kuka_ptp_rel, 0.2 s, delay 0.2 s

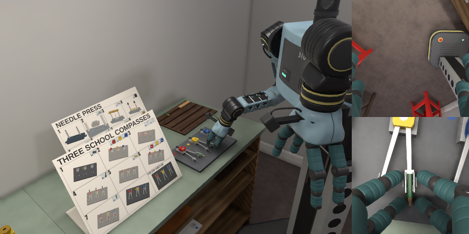R joints -30 11 -16 126 -18 -84 153, 309 -236 44, 27 -26 -93, -68 -73 0, 15, tips 19 -16 131, 19 15 131, -19 13 131, -19 -13 131. L joints 20 120 -6 105 -59 97 -80, 351 449 468, 0 0 -100, 0 -100 0, 112, tips 19 66 131, 19 -66 131, -19 -66 131, -19 66 131. Torso joints 794. Base. Camera 622 794 814, -12 -85 -51, -98 17 -5

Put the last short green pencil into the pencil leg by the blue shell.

R: PTP_REL {A1 -0.05, A2 -0.08, A3 0.04, A4 1.40, A5 -0.01, A6 -1.28, A7 -0.50}
R: GRIP(12.5)
